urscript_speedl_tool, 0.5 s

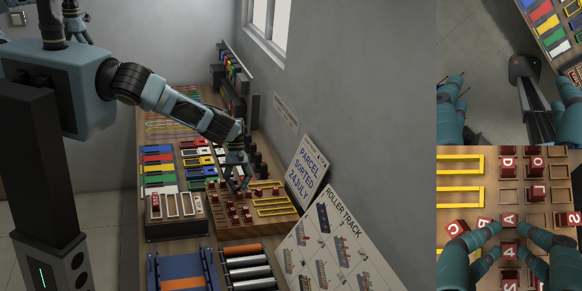R 91 873 1251, 8 89 -45, -98 0 -17, 17, tips 19 -16 131, 19 17 131, -19 17 131, -19 -17 132. L -511 447 1473, 0 100 0, 91 0 -42, 112, tips 19 66 131, 19 -66 131, -19 -66 131, -19 66 131. Base. Camera 911, 1 49 87, 100 -2 0

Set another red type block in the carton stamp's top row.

speedl(in_tool([0.000, 0.000, -0.003, 0.00, 0.00, 0.00]), a=5) # right
rq_move(255) # right
set_thumb([0.000, 0.028, -0.011]) # right
set_index([0.000, -0.040, -0.017]) # right
set_middle([0.000, -0.047, -0.022]) # right
set_ring([0.000, 0.047, -0.023]) # right
speedl(in_tool([0.000, 0.000, 0.000, 0.00, 0.00, 0.00]), a=5) # left
rq_move(0) # left
set_thumb([0.000, 0.000, 0.000]) # left
set_index([0.000, 0.000, 0.000]) # left
set_middle([0.000, 0.000, 0.000]) # left
set_ring([0.000, 0.000, 0.000]) # left
set_base([0.000, 0.000, 0.000])
